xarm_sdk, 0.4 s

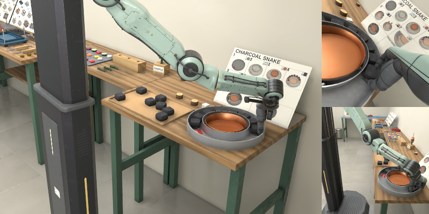R 647 -312 36, 0 0 -100, 77 64 0, 32, tips 19 22 149, 20 90 150, 8 54 76, -13 52 68. Base. Camera -647 -1196 836, 57 70 -43, 78 -63 3
arm.set_servo_cartesian([647.2, -312.4, 35.9, -179.9, 0.1, 130.0])
arm.set_gripper_position(234)
arm.move_thumb(19.2, 21.5, 148.7)
arm.move_index(19.5, 90.4, 150.3)
arm.move_middle(8.2, 54.4, 76.0)
arm.move_ring(-13.3, 51.8, 68.0)
base.move(0.0, 0.0, 0.0)

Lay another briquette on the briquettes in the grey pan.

arm.set_servo_cartesian([641.0, -288.9, 74.7, -180.4, 0.7, 131.7])
arm.set_gripper_position(225)
arm.move_thumb(19.2, 22.5, 148.7)
arm.move_index(19.5, 90.5, 150.2)
arm.move_middle(8.2, 52.9, 87.9)
arm.move_ring(-13.3, 48.8, 78.5)
